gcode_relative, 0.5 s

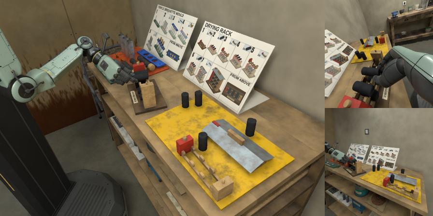R 389 324 119, 63 39 -67, 49 -87 -4, 13, tips 19 34 148, 20 79 150, 8 54 76, -14 51 68. Base. Camera 807 -545 656, -25 75 -61, 96 25 -9

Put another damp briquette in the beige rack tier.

G91 G1 X-0.4 Y-0.5 Z-12.6 A0.0 B0.0 C0.0 S11.0
M100 (thumb) -1.2 -15.6 3.7
M100 (index) -2.1 15.1 3.8
M100 (ring) 0.0 -0.4 -0.6
